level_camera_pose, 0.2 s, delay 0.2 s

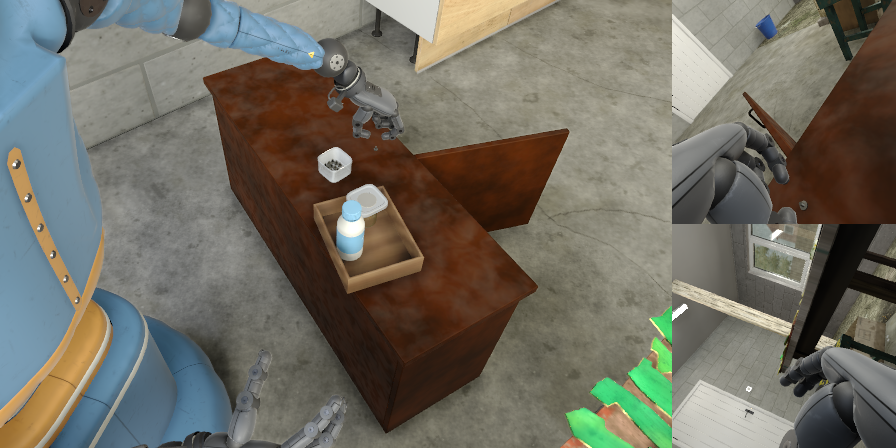R -37 649 267, 50 -36 79, 84 0 -54, 90, tips 16 -7 124, 28 100 125, 6 100 125, -17 100 121. L 100 822 897, 0 100 0, -100 0 -9, 13, tips 17 -24 107, 25 -63 108, 6 -44 75, -13 -40 67. Camera 1257, 1 78 62, 100 -1 0
R491662317550464579584500446090t500500500i500500500m500500500r500500500 L525706474500600500400500491013t500500500i500500500m500500500r500500500

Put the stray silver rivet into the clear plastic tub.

Rt500501500i500499500 L525707474500600500400500491010t500497501i500500501m500500499r500501501
